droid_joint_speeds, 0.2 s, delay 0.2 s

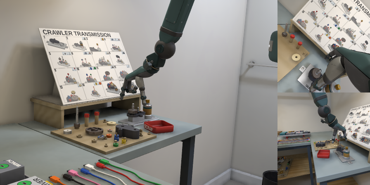R joints 11 58 103 -20 3, 633 -98 96, 4 3 -100, 97 -24 4, 67, tips 15 -10 124, 15 102 125, 6 43 74. Torso joints 852. Base. Camera 125 1036 336, 39 -91 -17, -92 -40 5

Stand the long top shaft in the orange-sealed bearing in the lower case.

[-0.22, 0.02, -0.20, 0.18, -0.13, 0.62, -0.002, 0.041, -0.047, 0.000, -0.059, -0.080, 0.000, 0.000, 0.000, 0.000, 0.000, 0.000, 0.00]
